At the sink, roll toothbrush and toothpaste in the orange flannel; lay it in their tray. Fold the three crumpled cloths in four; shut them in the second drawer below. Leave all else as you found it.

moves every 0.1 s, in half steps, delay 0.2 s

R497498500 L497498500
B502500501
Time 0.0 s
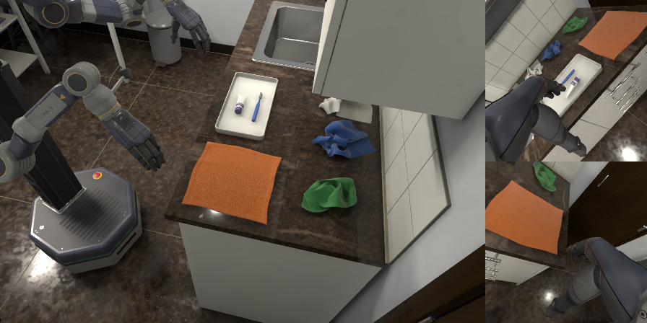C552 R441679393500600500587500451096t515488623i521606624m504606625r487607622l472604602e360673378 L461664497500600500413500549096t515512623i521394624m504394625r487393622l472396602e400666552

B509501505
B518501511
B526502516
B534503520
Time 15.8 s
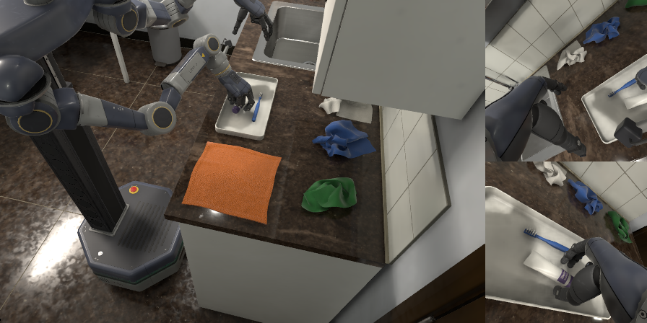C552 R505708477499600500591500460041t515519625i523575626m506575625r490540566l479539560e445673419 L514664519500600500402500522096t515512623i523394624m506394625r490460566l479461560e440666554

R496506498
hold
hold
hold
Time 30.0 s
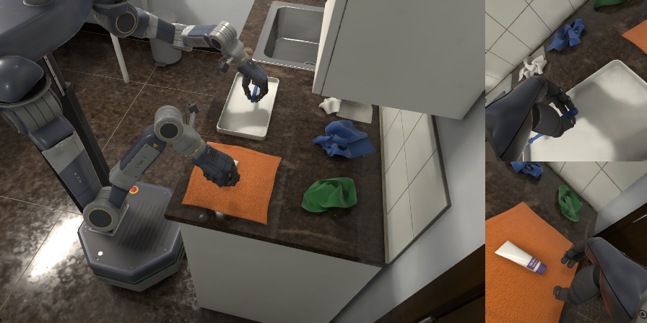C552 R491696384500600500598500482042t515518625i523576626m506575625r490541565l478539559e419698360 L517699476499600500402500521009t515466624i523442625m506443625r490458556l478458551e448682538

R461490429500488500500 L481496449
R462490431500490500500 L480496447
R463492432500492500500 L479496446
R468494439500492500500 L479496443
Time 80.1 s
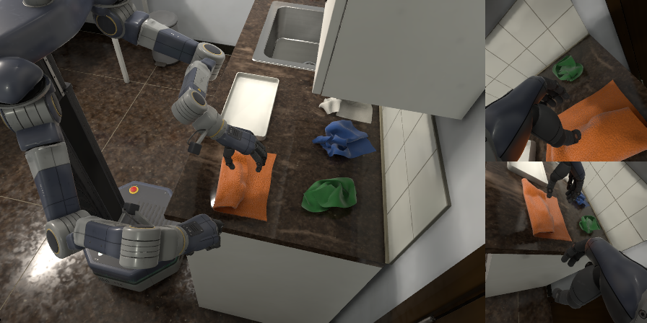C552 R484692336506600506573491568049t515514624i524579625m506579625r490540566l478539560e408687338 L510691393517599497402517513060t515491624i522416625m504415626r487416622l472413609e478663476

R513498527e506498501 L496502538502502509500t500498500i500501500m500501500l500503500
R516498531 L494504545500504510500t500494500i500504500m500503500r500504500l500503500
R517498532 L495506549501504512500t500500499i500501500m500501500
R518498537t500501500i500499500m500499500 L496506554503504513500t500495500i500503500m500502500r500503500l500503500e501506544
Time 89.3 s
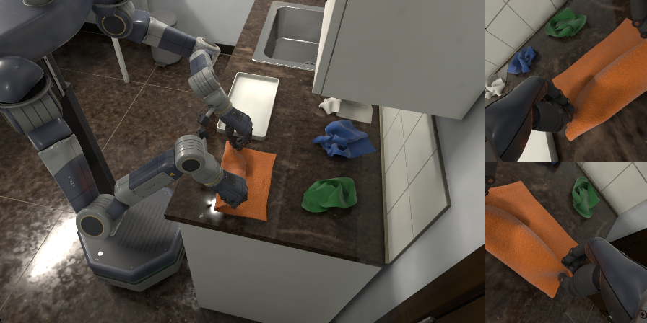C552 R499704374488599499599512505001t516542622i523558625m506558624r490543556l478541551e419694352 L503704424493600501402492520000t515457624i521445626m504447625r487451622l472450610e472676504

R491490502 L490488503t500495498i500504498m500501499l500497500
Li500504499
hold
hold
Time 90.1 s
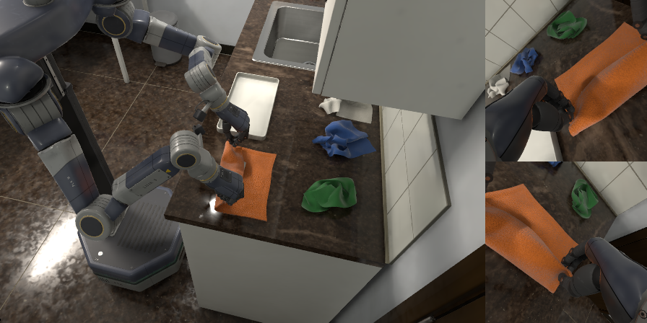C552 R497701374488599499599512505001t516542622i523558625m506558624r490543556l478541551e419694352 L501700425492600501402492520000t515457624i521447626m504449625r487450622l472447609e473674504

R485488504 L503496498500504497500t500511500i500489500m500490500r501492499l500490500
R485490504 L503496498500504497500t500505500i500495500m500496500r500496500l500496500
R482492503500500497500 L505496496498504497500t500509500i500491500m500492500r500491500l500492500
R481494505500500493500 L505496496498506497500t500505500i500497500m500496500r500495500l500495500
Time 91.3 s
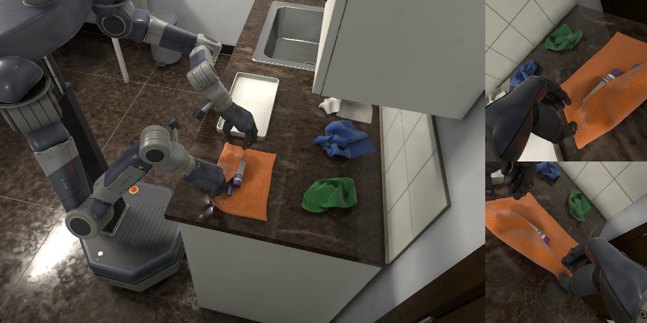C552 R486697376500600500600500505001t516542622i523558625m506558624r490543556l478541551e409700356 L505699422498600500405498530031t514476624i521430625m504430625r487429622l472427609e474673505

R482504503 L502498499499502498500t500506500i500495500m500495500r500495500l500495500
R487502503 L500496500499502498500
R492500503
R497500502
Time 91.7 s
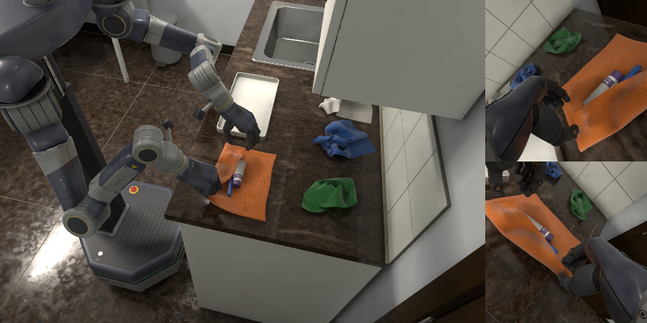C552 R482698377500600500600500505001t516542622i523558625m506558624r490543556l478541551e406702358 L506698421500600500406500533045t515483624i521423625m504423625r487423622l472421610e474673505

L498500501
hold
Lt500498500r500501500l500501500
L502502499502498509500t500499500i500501500m500501500
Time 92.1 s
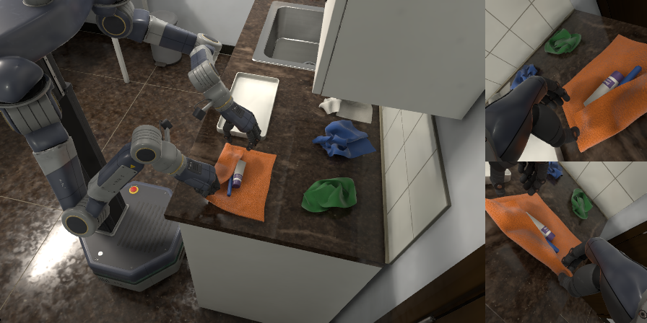C552 R481698378500600500600500505001t516542622i523558625m506558624r490543556l478541551e405703358 L506698421500600500406500534049t515486624i521421625m504421625r487421622l472419610e474673505

L503506498505494516500t500498500i500502500m500502500r500502500l500502500
L508508497507490522500t501495500m500501500
L509510496507488525500t500498500i500502500m500502500r500502500l500502500
L508512497507488525500t500496500i500502500m500501500
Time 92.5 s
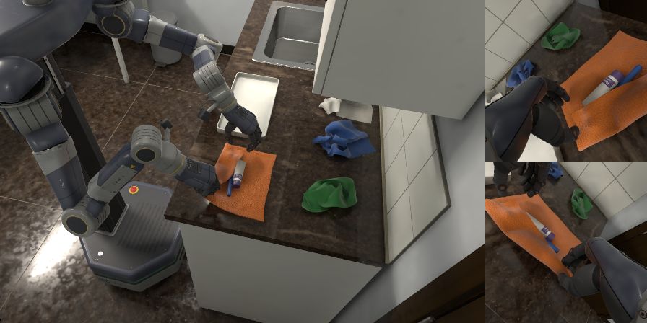C552 R481698378500600500600500505001t516542622i523558625m506558624r490543556l478541551e405703358 L507699421492600503405491531047t515484624i521422625m504422625r487422622l472420610e475672503

L506514498507490525500t500499500i500502500m500502500r500502500l500502500e511484474
L504512499505492519500t500497500m500500501
L504512499503494513500t501492499i500504499m500502500
L501512502t500499500i500501500m500501500
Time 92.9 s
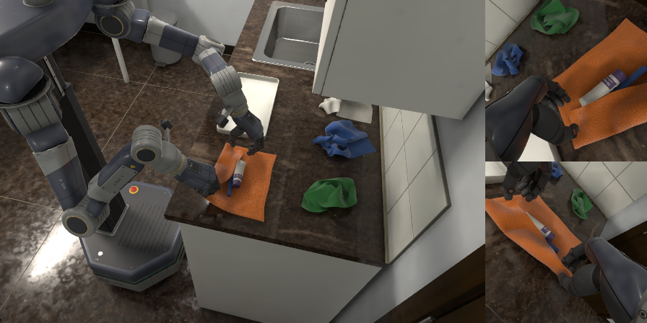C552 R481698377500600500600500505001t516542622i523558625m506558624r490543556l478541551e405703358 L508702420474596506406473523042t515481624i521424625m504424625r487424622l472422610e477669496

L498512501t500503501
L498512501
L498512501
L498510501
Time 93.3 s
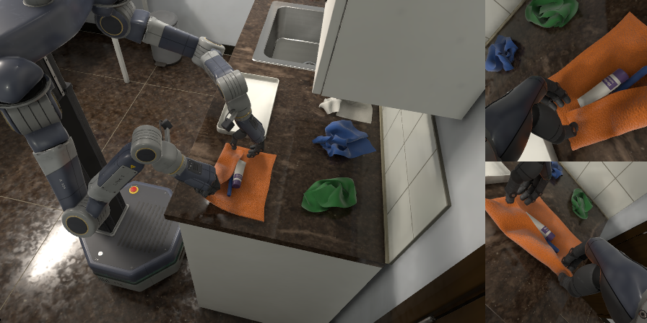C552 R481698378500600500600500505001t516542622i523558625m506558624r490543556l478541551e405703358 L508705420468594506408467520039t515479624i521426625m504425625r487424622l472423610e477669495

L498506501t500498500i500502500m500503500r500503500l500503500
L497504502501500502500t500494499m500501500
Lt500496500i500503500m500503500r500503500l500502500
L496500501501500504500t500497499i500501500m500501500r500503500l500503500
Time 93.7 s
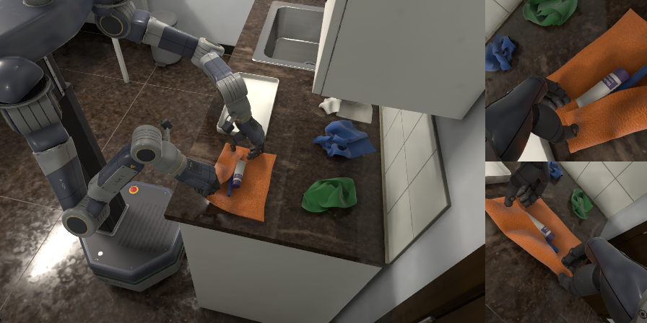C552 R481698377500600500600500505001t516542622i523558625m506558624r490543556l478541551e405703358 L508707420468594506408467520039t515480625i521427625m504426625r487426622l472424610e476670495

L494500502500500507500t500493499i500503500m500502500r500505500l500505500
L493500500502500509500t500497500i500504500m500504500
L493500500502500509500t500498500i500504500m500504500r500505500l500505500
L492500503502500509500t500499501i500504500m500504500
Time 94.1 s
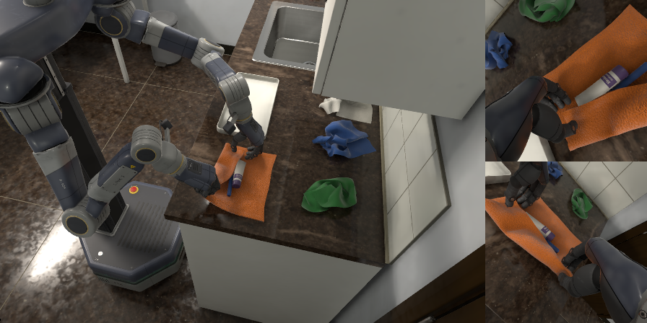C552 R481698377500600500600500505001t516542622i523558625m506558624r490543556l478541551e405703358 L507708420464593507409463519029t515473624i521430625m504428625r487431622l472429610e476670494

L492500503502500509500t500497500i500504500m500504500r500505500l500505500
L494500502502500506500i500504500m500504500
L494500502501500504500t500496500i500504500m500505500r500504500l500504500
Li500504500m500505500
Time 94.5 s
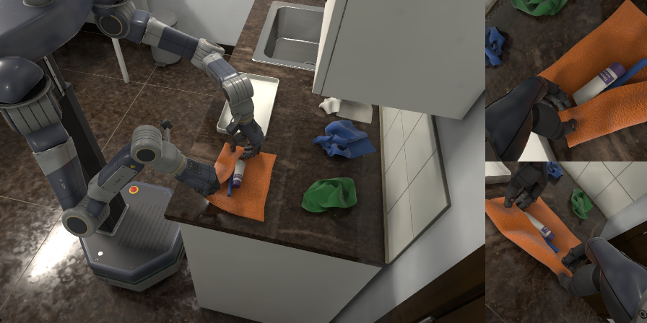C552 R481698378500600500600500505001t516542622i523558625m506558624r490543556l478541551e405703358 L506708421458590508412457519022t515471624i521435625m504434625r487436622l472434610e477670493

L497502502500500503500t499497500i500504500m500505500r500503500l500503500
L497502502t500499500i500501500m499500500r500504500l500504500
L496500501501500502500t500494498i500503499m500501499r500505500l500505500
L496500501501500502500t500499500i499500500m501500500
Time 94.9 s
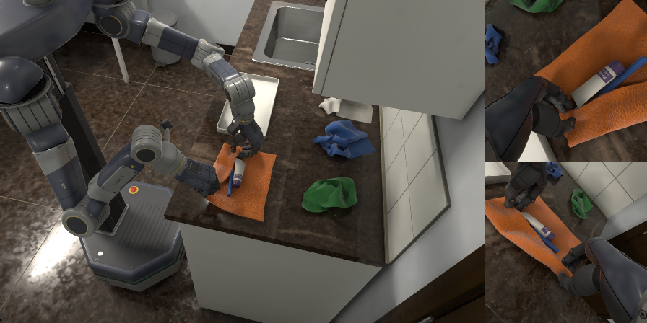C552 R481698378500600500600500505001t516542622i523558625m506558624r490543556l478541551e405703358 L505708421455589509413454519013t515468624i521440625m504439625r487440622l472438610e477670493

Lt500496499i500503500m500502500r500503500l501503500
L497500502501500502500t500501501i500501501r500500499l501500500
Lt500498500i500504500m500504500r500504500l500504500
Lt500498501i500505500m500504500r500505500l500506500
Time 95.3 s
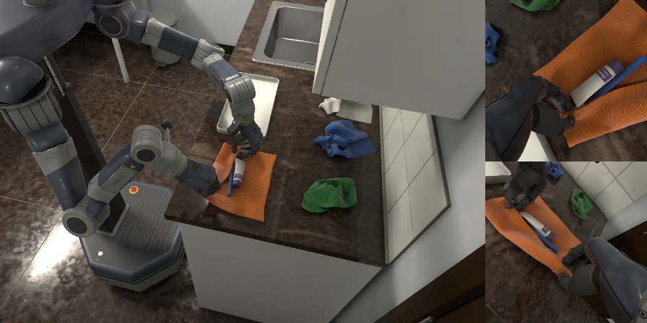C552 R481698377500600500600500505001t516542622i523558625m506558624r490543556l478541551e405703358 L505708421455589509413454518010t515465624i521441625m504440625r487444622l472442610e477670492

Lt500497501i500506500m500504501
Lt500496500i500505500m500504500r500506500l500506499
Lt500495500i500506499m500505500
Lt500493500i500507499m500506500
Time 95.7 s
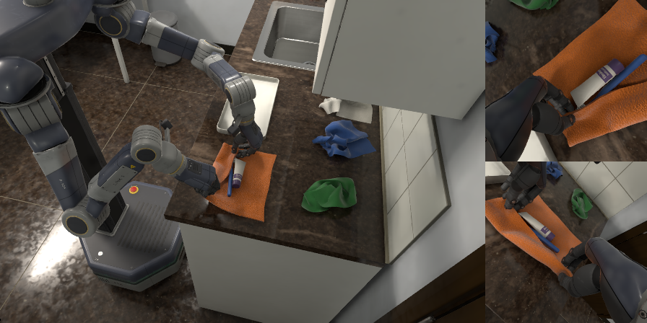C552 R481698377500600500600500505001t516542622i523558625m506558624r490543556l478541551e405703358 L505709421454588510414453518003t515463625i521446626m504444626r487449622l472448610e477670492

Lm500505500
Lt500496499i499504499m500505500
Lt500488496i499508497m500503498
Lt501480493i499511496m501504497
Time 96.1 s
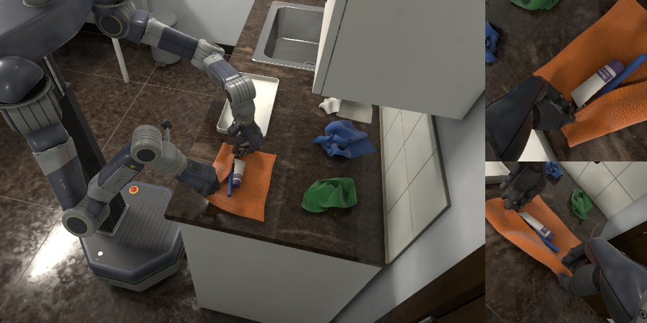C552 R481698378500600500600500505001t516542622i523558625m506558624r490543556l478541551e405703358 L505709421454588510414453518000t515463626i522448626m504449626r487453622l472451609e477670492

Lt502475491i498514495m501505497
hold
Li498513495
hold
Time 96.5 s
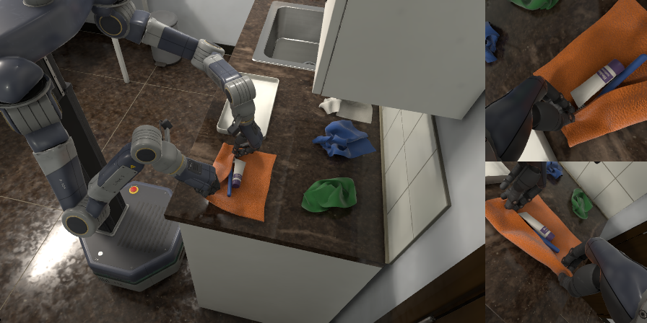C552 R481698377500600500600500505001t516542622i523558625m506558624r490543556l478541551e405703358 L505709421454588510414453518000t514461626i521449626m504450626r487453622l472451609e477670492

L496500501
R496500501 L492500503499502498500
R491502502 L489498506498502497500
R490504503 L483498508498502494500
R488504504 L479498509498502491500
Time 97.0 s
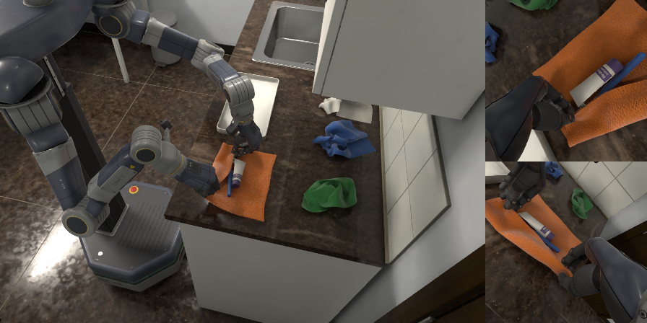C552 R481698377500600500600500505001t516542622i523558625m506558624r490543556l478541551e405703358 L504709421455589510413454519000t514461626i521449626m504450626r487453622l472451609e476670492

R488504504 L477498510497504490500
R485506504 L476498511499504488500e494506522
R485506504 L474498509499504488500
R488506504 L474498509497504490500
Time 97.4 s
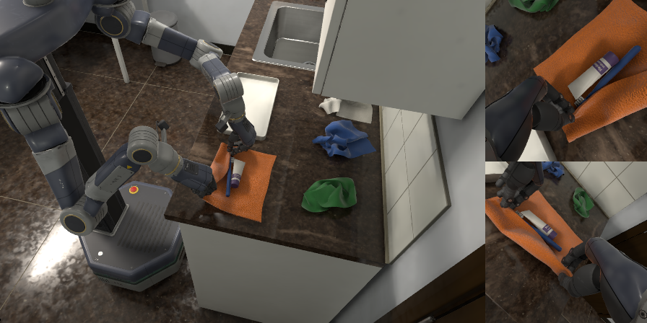C552 R479700378500600500600500505001t516542622i523558625m506558624r490543556l478541551e403704360 L501709423460591509411459522000t514461626i521449626m504450626r487453622l472451609e475673496

R488508504 L474498509497504490500
R490508503 L473500511496506488500
R490508503 L472500509496506488500
R487508503 L470500510496506488500
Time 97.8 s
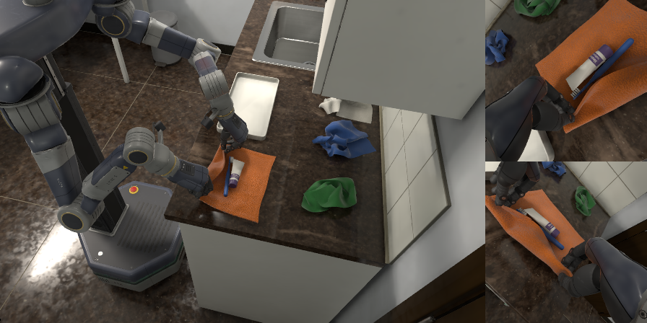C552 R477701379500600500600500505001t516542622i523558625m506558624r490543556l478541551e399706363 L496708424469595508409467525000t514461626i521449626m504450626r487453622l472451609e473675501

R487508503 L470498510496506485500
R490508503 L470498510496506485500
R491508502 L472500509496506488500
R491508502 L473500508496506488500e489508518
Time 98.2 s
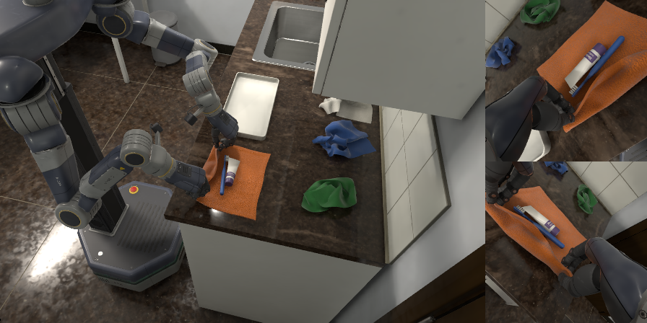C552 R474704379500600500600500505001t516542622i523558625m506558624r490543556l478541551e396708366 L489708427480598506407480531000t514461626i521449626m504450626r487453622l472451609e470679505

R492508503500500497500 L476500508496504488500e491506517
R492508503501500494500 L476500508497504490500e489508516
R490508503500500493500 L475502507497504490500e488510514
R490506503500500490500 L475502507496502491500e488510514
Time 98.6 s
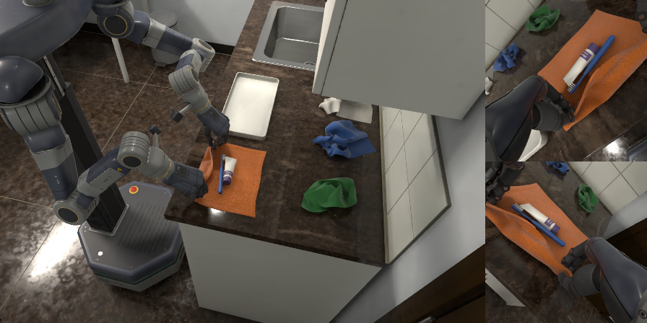C552 R473706379501600500600499505001t516542622i523558625m506558624r490543556l478541551e393709370 L484709428490599504407489535000t514461626i521449626m504450626r487453622l472451609e467681510

R491506502502502489500 L478500507496502491500
R493506500500502487500 L479500506497502492500
R494504499500500490500 L484502505498502494500
R496502501500500493500 L488502504499502496500
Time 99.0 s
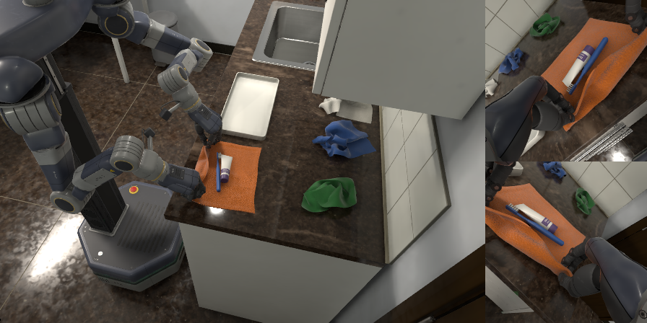C552 R471707380509600500600491504001t516542622i523558625m506558624r490543556l478541551e387711380 L480709429497600501407497537000t514461626i521449626m504450626r487453622l472451609e464683513

L494500502
R497500500
L497500500
hold
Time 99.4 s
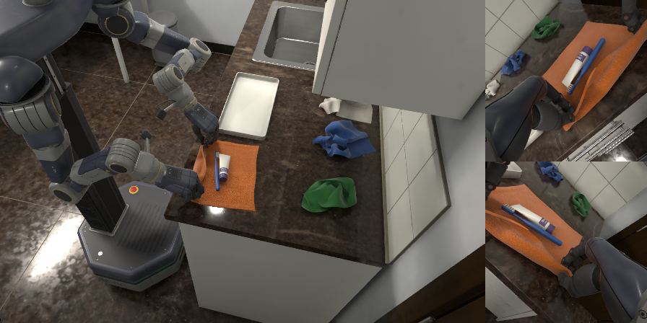C552 R471708380513599500599487504001t516542622i523558625m506558624r490543556l478541551e383712388 L478709430500600500407500538000t514461626i521449626m504450626r487453622l472451609e463684514

hold
R496496501 L497494500
R496492501 L496490501
R494488499 L496486501
R493488500 L494484499
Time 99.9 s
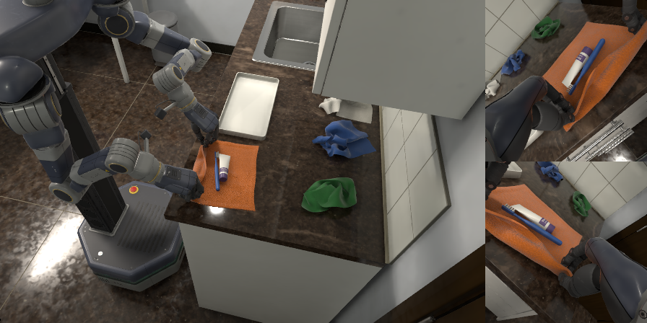C552 R471707380513599500599487504001t516542622i523558625m506558624r490543556l478541551e383712388 L478708430500600500407500538000t514461626i521449626m504450626r487453622l472451609e463684513

R493490500 L493486500
R492492499 L491490502
R490496500 L487494503
R488500501502500499500 L481498502
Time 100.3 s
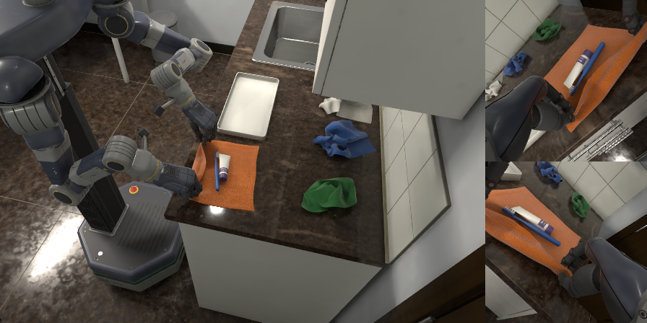C552 R470705380513599500599487504001t516542622i523558625m506558624r490543556l478541551e383712386 L477706430500600500407500538000t514461626i521449626m504450626r487453622l472451609e464683512

R487502500 L476500501
R487502500 L474502502
R487502500 L474502502
R487502500 L474502502499500498500e499502496
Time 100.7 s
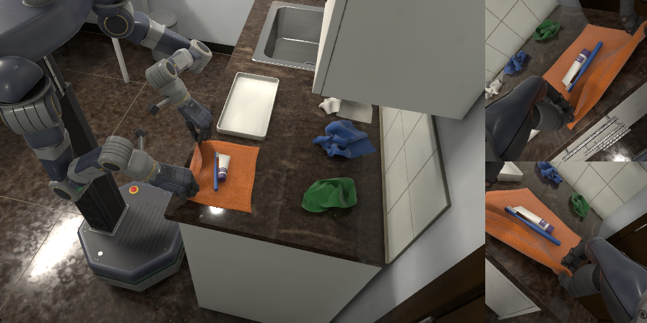C552 R468705380514599501599486504001t516542622i523559625m506558624r490543556l478541551e382712390 L473705430500600500407500538000t514461626i521449626m504450626r487453622l472451609e464684511

R487504500499500498500 L474506502498498497500e499502498
R488506501 L477508503498498494500e494504499
R488508501499500496500 L477510503498498491500
R487508500501500494500 L477510503496498488500
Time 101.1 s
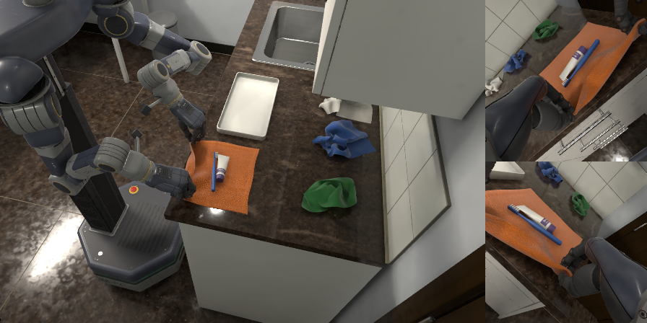C552 R465706379514599501599486504001t516542622i523559625m506558624r490543556l478541551e380712395 L468706431501600499407502537000t514461626i521449626m504450626r487453622l472451609e464685511

R490508500501500494500e490488556 L477512503495498486500
R492508499500500493500e492486552 L480510500495496486500
R492506499e490488540 L486508501496496488500
R493504500500500497500e492492526 L488506501496498491500
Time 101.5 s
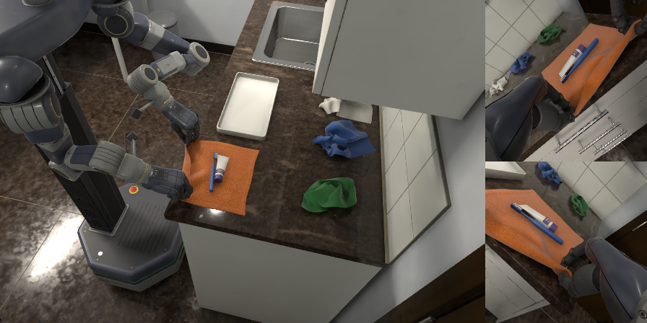C552 R464708379518598501598482504001t516542622i523559625m506558624r490543556l478541551e377709406 L463709431511599496407512535000t514461626i521449626m504450626r487453622l472451609e462686511

R496502501500500497500e495496514 L493504500
hold
hold
hold
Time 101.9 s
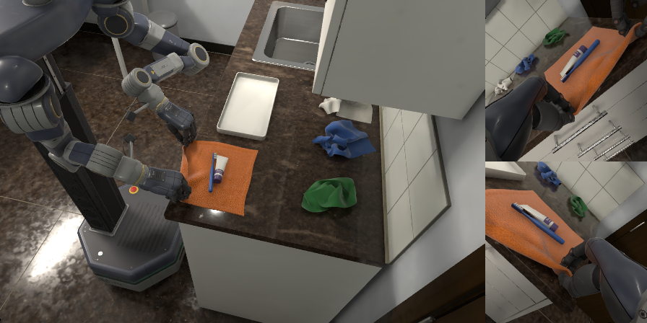C552 R463709380521598501598479504001t516542622i523559625m506558624r490543556l478541551e375707413 L462710431516598493407517534000t514461626i521449626m504450626r487453622l472451609e461687511

hold
R497500500
R499500498
R499500498
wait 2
R497498500500500503500 L496500501t502480493i499511496m500505497r500499500l500499500
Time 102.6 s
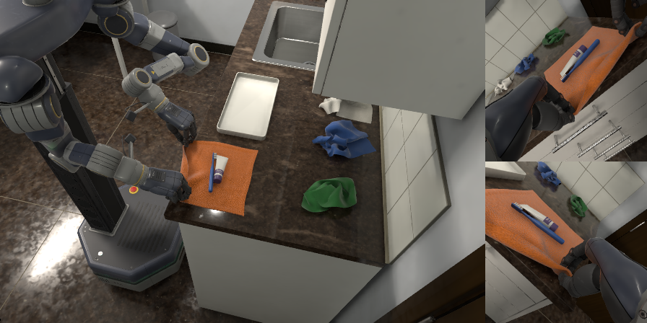C552 R463709379521598501598479504001t516542622i523559625m506558624r490543556l478541551e376707413 L462710431516599494407517534000t514461626i521449626m504450626r487453622l472451609e461687511

R496496501499500506500i499493498 Lt501487496i500506498m500501498r500497500l500497501
R496496501500500507500t500505498i499495498m500496498r500499502l500500501 L496498501t501501498i500495499m500493499r500493499l500490501
R494496502500500510500t499495501i500501500m500502500r500499503l501499503 L496498501t500499499i500498500m500497500r500494500l500494500
R491498502500500510500t499489502i501504500m500505501r500498508l500499505 L494500499t501508499i499490499m500489500r500489500l500490500
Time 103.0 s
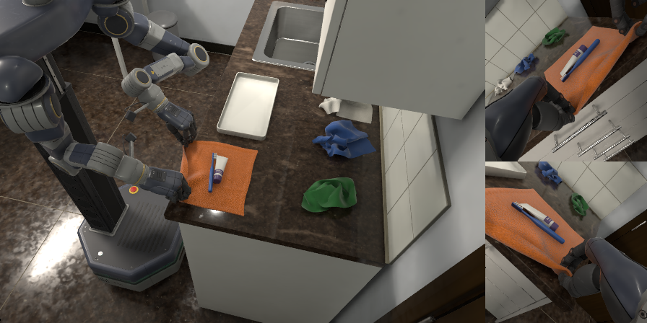C552 R462709379518598501598482504001t516542622i523559625m506558624r490543556l478541551e376708410 L462710431516599494407517534000t515461626i522448626m504449626r487451622l472449609e461687511

R491498502500500510500t499488502i501505500m500506501r500499505l500499504 L493500500t501504499i499495499m500496500r500495501l500496500
R488498501500500510500t499490502i500505500m500505501 L492498503t501509500i499490499m500492500r500491500l500493500
R484498502499500508500t500494501i500504501m500504501r500500502l500500502 L492496503t500503500i500497500m500498500r500496500
R480498503499500508500i500502500m500502500 L491494502t500507500i500494500m500494500r500492500l500492500
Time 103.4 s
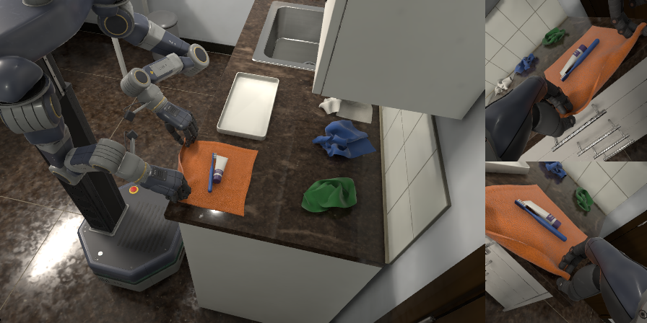C552 R461709380510599500599490504016t515532624i524563625m506563625r490541563l478540556e378710403 L461710431516599494407517534010t515466624i521440625m504440625r487441622l472439610e461687511

R476498505500500510500t500498500i500502500m500503500r500500502 L491494502t500504500i501497500r500495500
R475498504500500510500r500500502l501500501 L492494503t500506500i500495500m500493500r500494500l501493500
R477500503499500508500t500497500i500503500m500503500 L495492504m500496500l501496500
R478500501500500507500t500498500 L497488502t500504500i500496500m500496500r500496500l500496500
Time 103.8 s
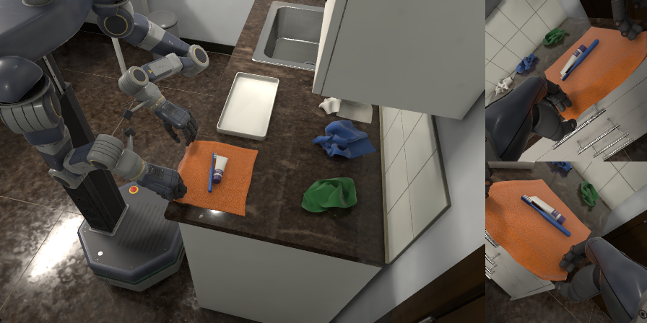C552 R456708380503600500600497504024t515527625i524566625m506567625r490541565l478540558e379711400 L459709432516599494407517534023t515472624i521434625m504434625r487433622l472432609e461688510

R478498504499500506500t500497500i500503500m500502500l500499501 L500484503t500504500i500497500m500497500r500496500l500497500
R480496503499500506500 L500480503i500497500m500497500l500497500
R480496503499500506500t500497500i500502500m500502500 L500478503t500504500i500496500m500496500r500497500l500497500
R483496501m500502500l501500501 L504476502i500497500r500498500
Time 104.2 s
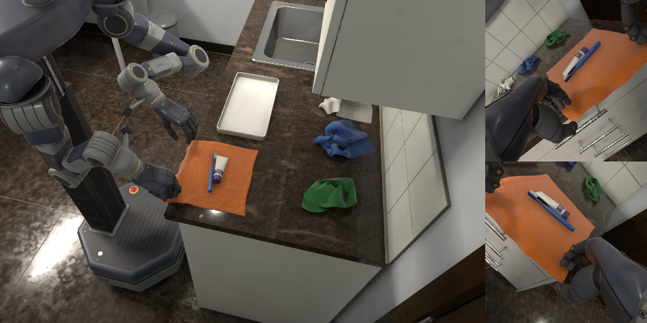C552 R451708381498600500600502503029t515525624i524569625m506569625r490541566l478540559e378710401 L459706432516599494407517533033t515477624i521429625m504429625r487428622l473427609e461688509

R488494501500500503500t500497500i500502500m500503500 L504476502t500503500i500497500m500497500r500497500l500497500
R496488501i500502500 L503478500t500502500
R500480500t500497500i500503500m500503500 L504482499
R501472502 L510486497501502502500
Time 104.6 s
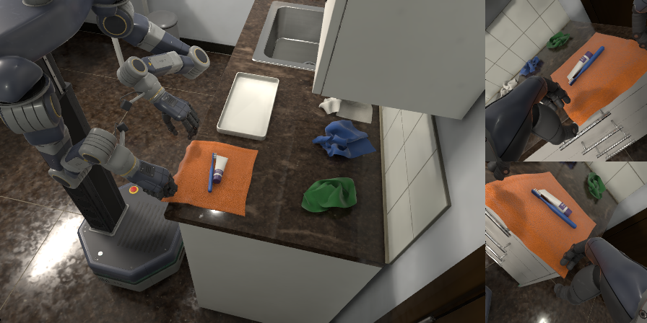C552 R449707381495600499600505503035t515522624i524571625m506572625r490541566l479539560e378710400 L460701433516599494407517533040t515480624i521426625m504425625r487425622l473423610e462688507

R504468502t500497500i500503500m500502500 L518488497
R506468501 L528490494502502506500
R507472500i500501500m500501500 L536490490503504508500e510486507
R516480501e530488427 L543490490504504509500e515482506
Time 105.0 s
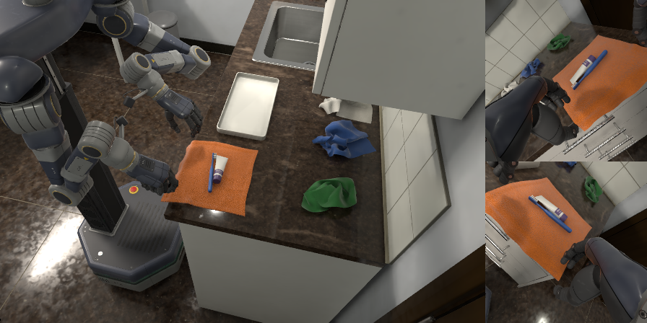C552 R450701381495600499600505503041t515519624i524575625m506575625r490541566l479539560e383712386 L464698432514599494407515535041t515481624i521425625m504425625r487424622l473422610e463687506

R527486499 L547492489506504511500
R543490497 L550492487503504510500
R556490495 L552494486503504510500
R565490493 L550496487503504508500
